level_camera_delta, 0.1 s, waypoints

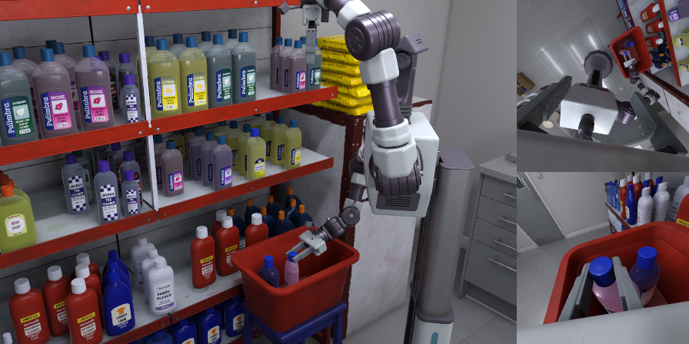R 121 1025 1620, -81 31 -50, -53 0 85, 32. L 146 225 1397, 0 100 0, 14 0 99, 104. Camera 1915, 0 38 92, 100 0 0

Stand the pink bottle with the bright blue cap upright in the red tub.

R502539501501507499468 L501500499500500500500
